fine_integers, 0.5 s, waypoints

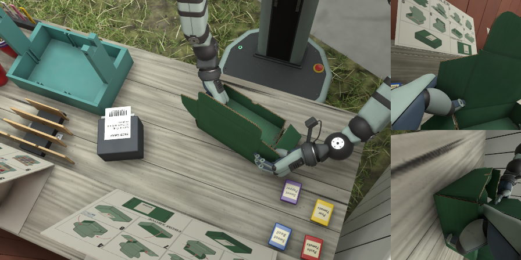R 495 -90 24, 55 -29 -78, 31 94 -14, 4, tips 12 27 102, 19 45 103, 2 44 104, -9 40 53. L 597 93 93, -14 -90 -42, -98 19 -8, 0, tips 13 -35 104, 20 -44 105, 6 -44 105, -8 -37 47. Base. Camera 920 149 1111, -30 -22 -93, -36 93 -10
49480,-8998,2357,3358,24744,-3016,447,1190,2740,10216,1875,4470,10341,167,4425,10352,-933,3995,5271,59664,9316,9276,13210,-16789,9313,0,1269,-3491,10383,1967,-4392,10493,618,-4438,10468,-842,-3658,4701,0,0,0

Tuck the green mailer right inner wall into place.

49569,-8944,1065,3594,23530,-3209,0,1156,3090,10115,1780,3999,10069,488,3763,9962,-914,3862,5098,59410,9133,8692,13156,-16801,9067,0,1364,-6207,8879,1536,-2625,9528,369,-3088,9666,-841,-3666,4704,7,-8,-3
